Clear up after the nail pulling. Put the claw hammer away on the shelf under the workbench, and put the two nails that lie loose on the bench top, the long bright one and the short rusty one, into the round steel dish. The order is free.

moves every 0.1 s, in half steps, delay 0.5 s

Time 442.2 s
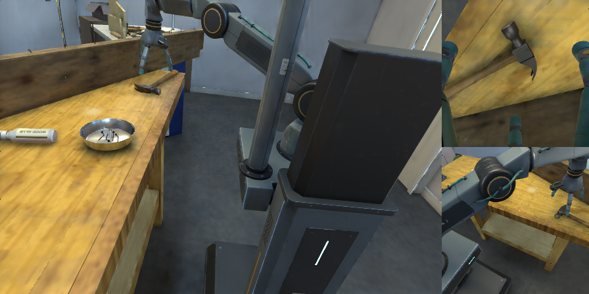C531 R436578528492600506403494475142t500419647i570540647m430541647e503521476

R496584505498498499500t500504500i491494500m509495500
R499568502t500505500i490494500m510494500
R500550500t500506500i489494500m511494500
R503530499501500498500t500508500i490494500m510494500
R503512499t500508500i496497500m504498500
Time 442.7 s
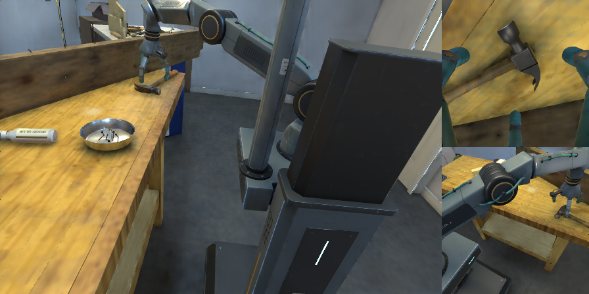C531 R434590530492599507404494474119t500433647i558534647m441534647e502525477

R503502499500500500500t500508500i497498500m504498500
Rt500508500
Rt500500501i493497499m506496499
Rt500515498i476486494m524486494
Rt500504500i496498500m504498500
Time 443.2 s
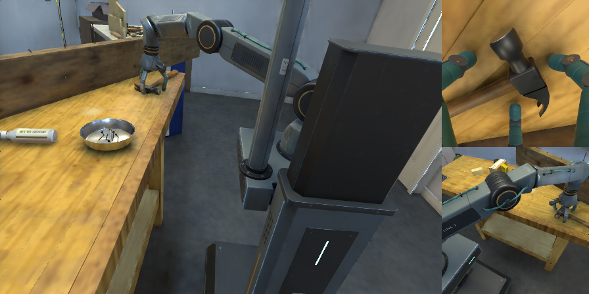C531 R433603530493600506404495474091t500442647i544525647m456525647e500533479

Rt500511499i492495501m509495501
Rt500511501i505503502m506496503
Rt500512500m509495501
Rt500512500m510494500
Rt500513500m511494500
